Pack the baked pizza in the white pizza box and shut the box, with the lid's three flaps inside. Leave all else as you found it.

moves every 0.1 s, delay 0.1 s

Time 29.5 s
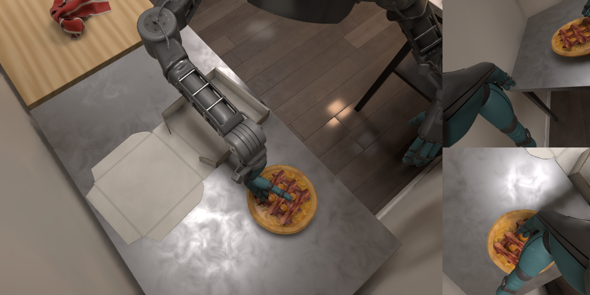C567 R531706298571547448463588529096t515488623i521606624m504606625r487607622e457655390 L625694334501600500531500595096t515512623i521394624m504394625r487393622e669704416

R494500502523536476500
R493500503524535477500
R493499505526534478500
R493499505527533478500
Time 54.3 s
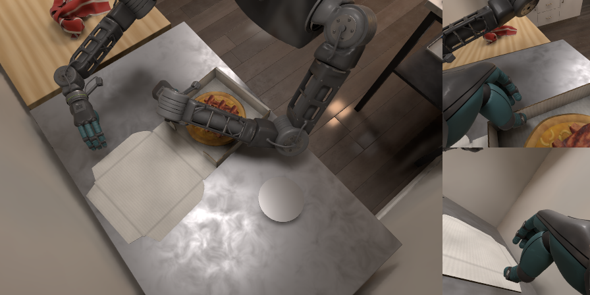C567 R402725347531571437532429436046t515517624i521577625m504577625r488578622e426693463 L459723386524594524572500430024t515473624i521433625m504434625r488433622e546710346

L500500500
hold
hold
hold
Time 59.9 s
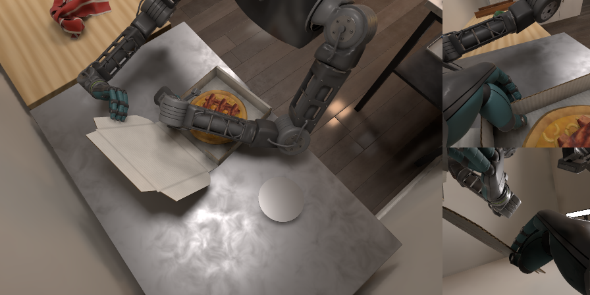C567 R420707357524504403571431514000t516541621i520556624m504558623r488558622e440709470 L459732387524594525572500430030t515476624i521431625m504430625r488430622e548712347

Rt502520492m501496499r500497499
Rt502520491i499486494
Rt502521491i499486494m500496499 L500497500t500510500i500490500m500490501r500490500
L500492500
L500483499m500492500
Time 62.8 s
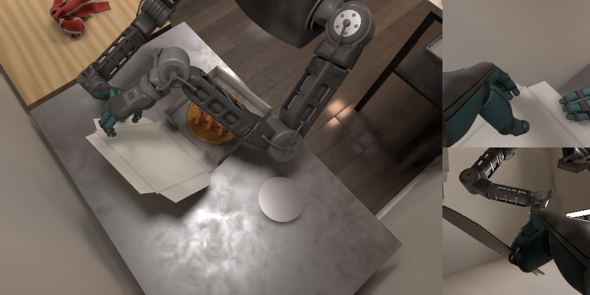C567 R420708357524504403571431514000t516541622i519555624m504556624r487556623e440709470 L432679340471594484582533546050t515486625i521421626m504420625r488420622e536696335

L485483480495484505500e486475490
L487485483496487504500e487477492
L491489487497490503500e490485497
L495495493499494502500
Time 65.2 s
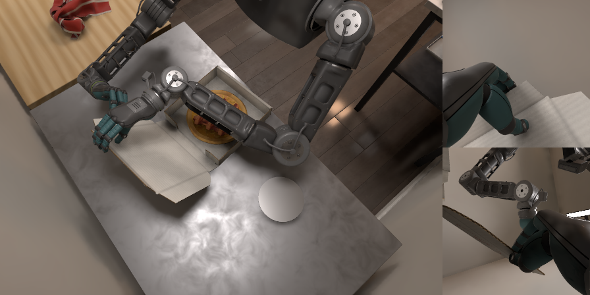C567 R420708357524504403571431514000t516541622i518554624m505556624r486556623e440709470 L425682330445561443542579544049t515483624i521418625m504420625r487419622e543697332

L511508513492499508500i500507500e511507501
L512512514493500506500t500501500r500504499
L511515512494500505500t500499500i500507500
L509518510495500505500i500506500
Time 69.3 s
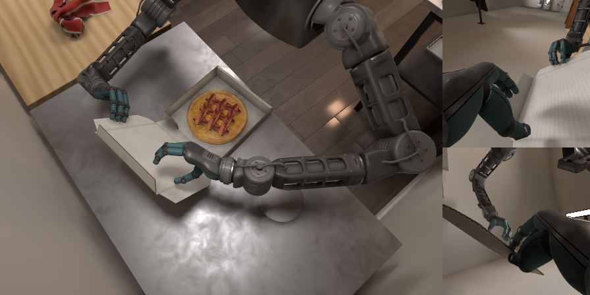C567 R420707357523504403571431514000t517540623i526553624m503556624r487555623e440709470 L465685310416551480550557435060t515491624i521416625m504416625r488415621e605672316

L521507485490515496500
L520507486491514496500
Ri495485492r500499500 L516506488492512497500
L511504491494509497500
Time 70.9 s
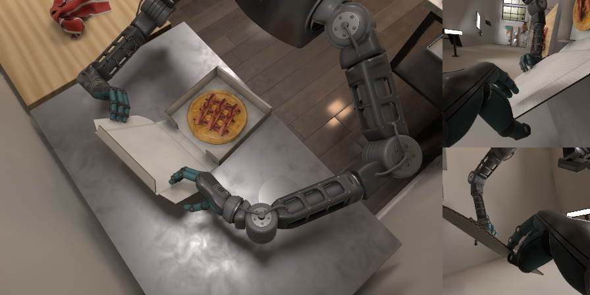C567 R420707357523506403571431513000t518539623i527552624m504555624r488555623e440709470 L470697298417555495530538412060t515491624i521416625m504416625r488415621e597675314

R502497494507500504500t500502499i501500499m500501500r500501500 L491503505499498499500
R502496493508500504500t499501499i501502500m500502500r500502500 L492500507
R502496493508500504500t498494500i500508501m500507501r501508499 L492500507499499499500
R501495493508501505500t497490500i496513501m500509501r500509499 L493500506499499499500
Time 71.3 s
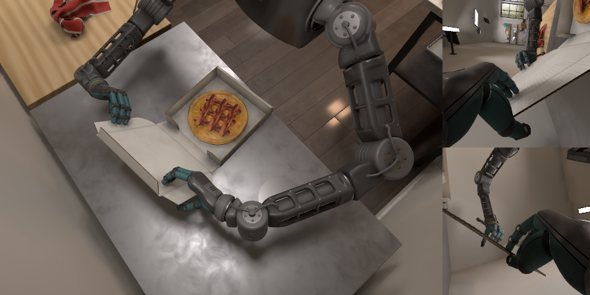C567 R421707355523516404574433506005t518536623i528555624m504557624r488557623e437707471 L466699299417555493532537413060t515491624i521416625m504416625r488415621e593676314

R501494492508502506500t497490501i495510501r500508499 L495500505
R500493492509503507500t498490501i497508501m500507501r499508499 L497500504500499500500t500499500
R499492492510504508500t499494501i497506501m500506501r499507499 L498500502499499499500
R498491492510504508500t500495500i497506500m500507500r500507500 L499500500499499499500
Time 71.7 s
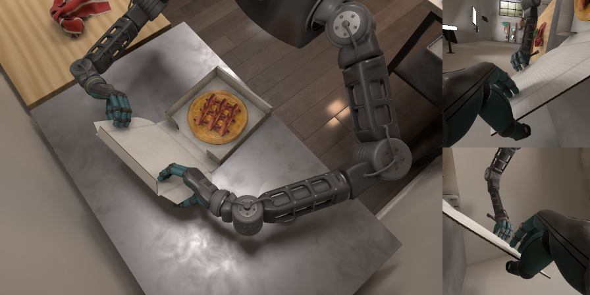C567 R421705351518530406580440496027t515525624i524567625m504567625r488568622e433703472 L464699301418556491533536413061t515492624i521416625m504416625r488415621e593676314

R497491491509504508500t500497500i497505500m500505500r500504500 L500500500t500498501
R497491491509504509500t500495500i499505500m500506500r500505500 L500500501500499499500
R499491492510505509500t500495500i500505500m500505500r500504500 L500500501499499499500
R499492493510506508500t500494500i500506500m500506500r500506500 L500500501499498499500
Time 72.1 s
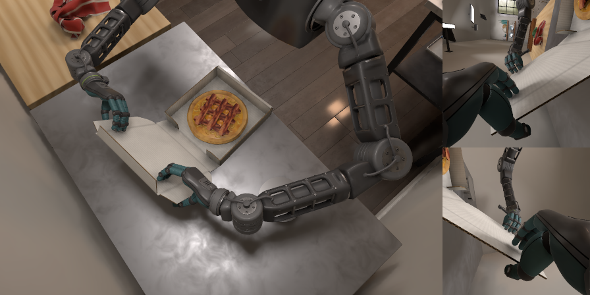C567 R420702347508545411586452483040t515520624i521574625m504574625r488575622e427696473 L463699301418557490535535413061t515492625i521416625m504416625r488415621e593676314

R501494494509507508500 L500500501498497498500t500497500i500502500m500501500r500506500
R503495495509509508500t500493500i500506500m500506500r500506500e490486505 L500499502497494497500t501491499i500505500m500503500
R506495497509511508500t500494500r500505500 L500498504495492495500t501493499
R508495498508512509500t499496500m500504500 L500498505494490493500t501493500i500504500
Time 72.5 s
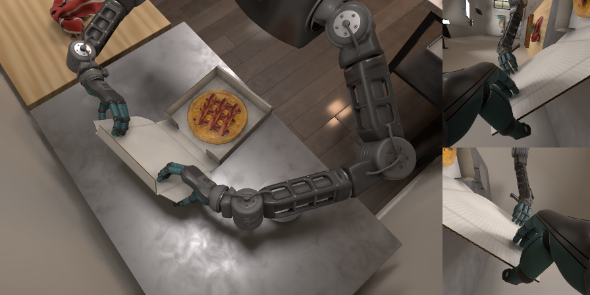C567 R419700345492558419588466467055t516511624i521581625m504581625r488581622e422689475 L463699302421559484540531414059t515490625i521417625m504415625r488420622e594674313

R509495499508513509500 L499498506493488491500t500493500i500504500
R510494499508513509500t498504500 L498498507492486490500t500494500i500503500
R512494499508513508500t499509501i500497500m500498500r500494500 L498498508491485490500t500495500i500502500m500502500
R513495498508513508500t500518500i499493499m500496499 L497497509491485490500t500497500i500501500e495478494
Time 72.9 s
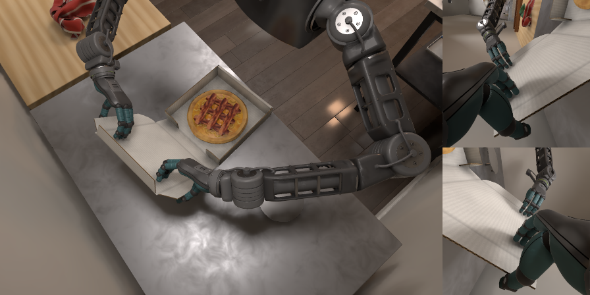C567 R420698345469565430583483447069t516501624i521584625m504585625r488585622e417680478 L464697303431564467556518419058t515491624i521419625m504416625r488421622e597665311

R514495497508513509500t501529499i499488499m500493499 L496497510491486490500t500497500i500498500m500499500e489485494
R514495495509513509500t501537497i499485499m500492499 L494497510490486490500t500497500
R515496493509513508500t499506501i500507501m500504501r500506500 L493496511490485491500
R516496492508513508500t499496500 L491495513492486492500i500497500m500499500
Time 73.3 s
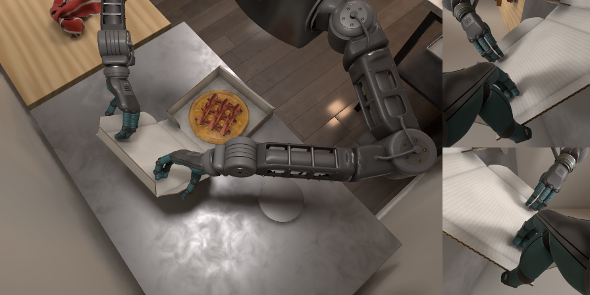C567 R423697345448567446572501431047t516513624i520572625m504578624r488579622e416676473 L464696306448567447572499430063t515496624i521420625m504417625r488421622e594659309

R516497491507511508500t499490500 L490495513493488493500t500495500
R514497491505508506500t499499500 L490497512494490495500
R511497492504506504500 L491498510495493496500t500495501
R509498494503504502500t498507501 L492498509497496497500t500496501
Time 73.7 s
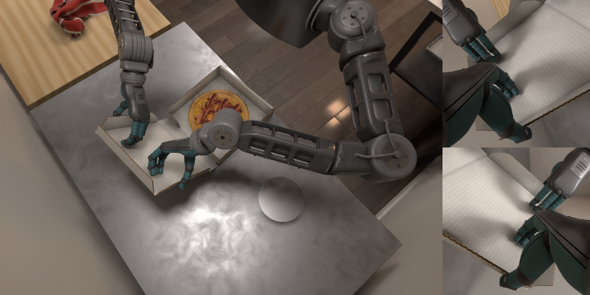C567 R428695342434565462560514421067t516502624i521584626m504584626r488585622e417676462 L461695310465565433582486444063t515496624i521420625m504416625r488421622e584661308

R508498495t497510501 L494499506
R506499497501501501500t497513500 L496499504t500491500i500497500
Rt498515500 L497500503500499500500t500485500i500501500m500501500
R504499498t498516500 Lt501479499i500505500m500504500
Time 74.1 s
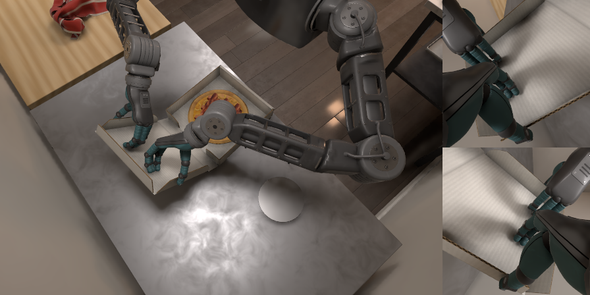C567 R430695341431564466556517419069t515500624i521584626m504584626r488585622e419676458 L460694312469564430583483447066t515498624i521419625m504416625r488421622e580662308

Rt499516500 Lt501478499i500507500
Rt500516499 Lt500497500i500495500m500498500r500494500
Rt500517499
Rt500517499 Lt499499500
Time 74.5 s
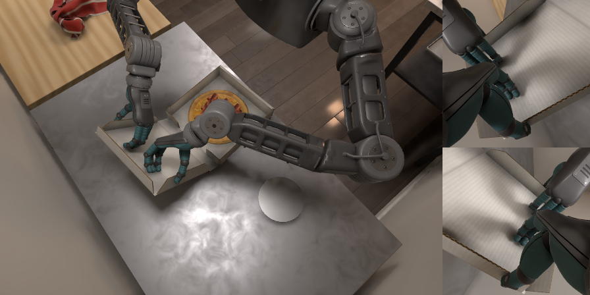C567 R430695341431564466556517419065t514505624i521584626m504584626r488585622e419676457 L460694312469564430583483448055t515491624i521423625m504419625r488420622e579662308

hold
R504499499500498499500i500501500 L499499502t499492501i500496501
R504498500499497497500t501513499 L500498502502502502500t499491501
R504497501497494495500t501511499i500502500m500502500r500502500 L500497503504506504500t499491500i500494500m500498500r500498500
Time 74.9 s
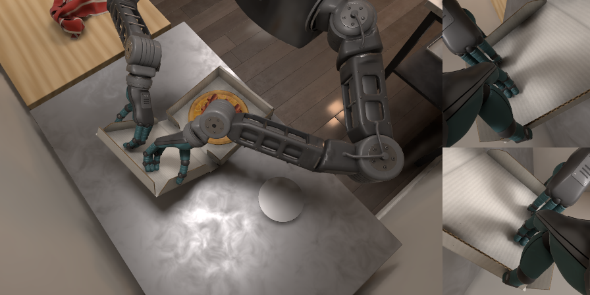C567 R430695341431564466556517419060t514509624i521584626m504584626r488585622e419676458 L459694312469564430583483448066t515497624i521417625m504416625r488415622e579662308

R505496502495491492500t501510499 L502496503507509506500
R505496504493489490500t501507500i500503500m500503500r500503500 L502495504509511508500t499492500m500497500r500497500e521492501
R505495504492488489500 L503494504511512509500t499491501e522492502
R504494504491487488500t502505500i500504500m500504500r500504500 L503494504511513510500t500492501i500498500m500496500r500496500
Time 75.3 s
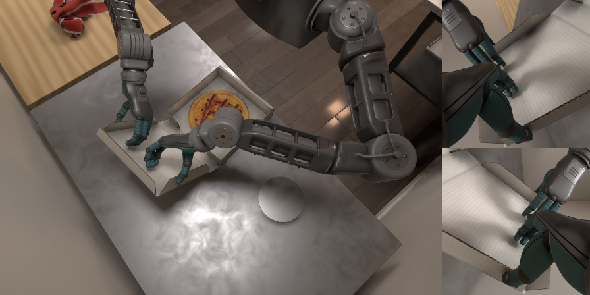C567 R431693342443568454566505425063t514509624i521586626m504586626r488587622e417677464 L460693314456567440578495437071t515498624i521412625m504414625r488413622e587661308

R503494505491487488500t502505500e497499521 L504494504511513510500t500491501
R503494505491488488500t502503501i500504500m500505500r500504500 L504493503512512510500t500492501i500496500m500495500r500496500
R502493505491489487500m500503500r500503500 L504492502513512510500r500497500e513508505
R502493505491489487500t501502501i500504500m500504500r500504500 L505492502513512511500t501494501i500496500m500496500r500495500e511518507
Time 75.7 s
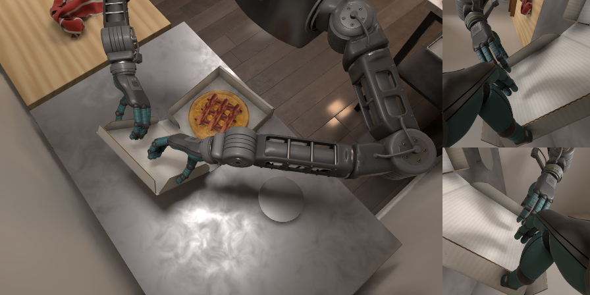C567 R433691343464568436578484439073t515503624i521590626m504591626r488591622e416677473 L462691315438568461565516425076t514500624i521409625m504409625r488409622e595659310

R501493506491489487500r500503500 L505492503513512511500
R500493506491489486500t501503501i500504500m500504500r500504500 L505492502513511511500t501494501i500496500m500496500r500496500
R499493506490489486500t501504501r500503500 L505491501513510511500t501493502
R499493506490490485500t501502502i500504500m500505500r500505500 L506491501514509511500t501495502i500496500m500495500r500496500
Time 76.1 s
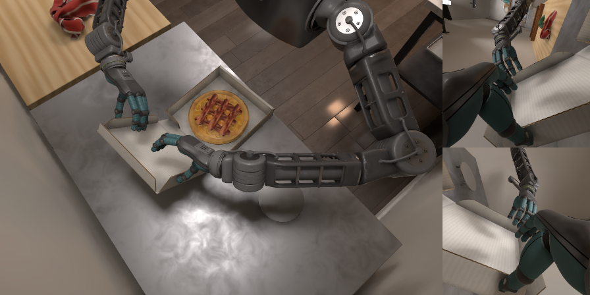C567 R434687345488564424581461455083t515497624i521595626m504595626r487595622e418682479 L464687316424563485548539421084t514504624i521405625m504405625r488404622e599666312

R499493506491492485500r500503500 L506490501515509511500t501494502
R499492506491492484500t500502501i500504500m500505500r500504500 L506490500515508510500t502495502i500496500m500496500r500496500
R499492506491492484500r500503500 L506490500515507510500r500497500
R499492506492494484500t500502500i500504499m500504499r500504500 L507490499516506510500t502494502i500496500m500496501r500496500
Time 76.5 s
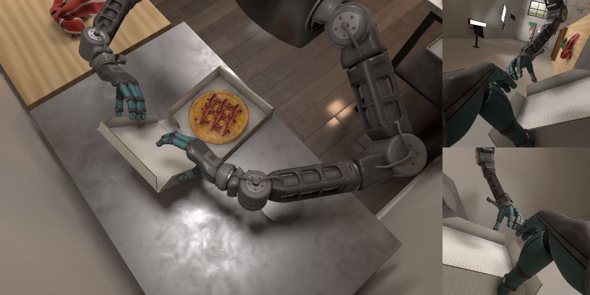C567 R435683348511553416575440472093t515492624i521600626m504600626r487600622e424691479 L466683317415553507532560427095t514510624i521400625m504400625r488400622e600674315

R498492506493497483500m500502500 L507490499517504509500t502492502m500497500
R498491506494499482500t501502501i500503499m500503500r500504500 L506490500517501507500t502493502i500497499m500496500r500496500
R498491505494500481500 L505490500518499506500m500498500
R498491505495501481500t501503501i500504499m500502500 L505489499518498506500t503493502i500498499m500498500
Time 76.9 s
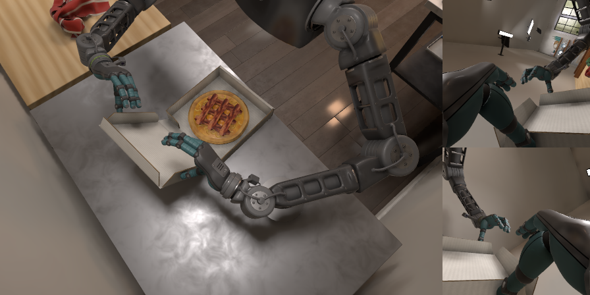C567 R435679351526540412559421482096t515488623i521602625m504604625r487604622e429699479 L469679317411540522521579442096t514513623i521396625m504396625r488395622e600680318

R498492506497502481500r500501500 L506490499519497504500r500499500
R499492506499503481500m500501500 L506490500519497502500i500499500m500499500
R500492507501503481500t502505502 L506491501519497501500t504491503
R503493509502501483500t502506502 L509491504517499500500
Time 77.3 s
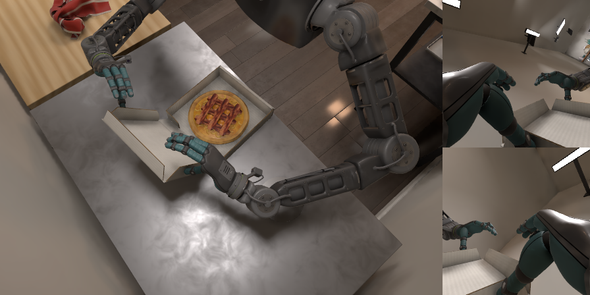C567 R434675354532529410535408483096t514486622i521606624m504606625r487607622e434704481 L472675316408529527519592465096t513514622i521394624m504394625r487393622e604684321

R509493514501499486500t503506502 L513491510514501499500t505490503
R516492520501497489500t504506502 L519490518511504499500
R523491526501494492500e506503522 L524490525508506499500t506491503
R527492529501491494500t505505501e506502523 L527491530506508500500t507492502
